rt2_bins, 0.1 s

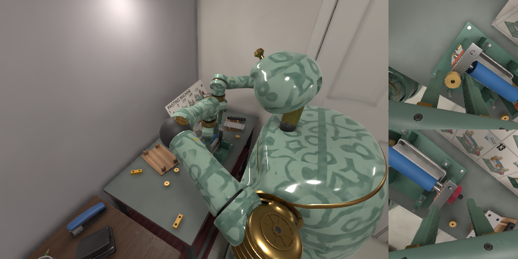R 421 -349 951, 0 1 -100, 75 -66 -1, 44. L 391 -170 923, -1 0 -100, 35 -94 0, 32. Base. Camera 125 425 1514, 40 -69 -61, -88 -48 -3

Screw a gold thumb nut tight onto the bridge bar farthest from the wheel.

0 128 128 128 128 128 128 153 128 128 128 128 129 137 182 128 128 128
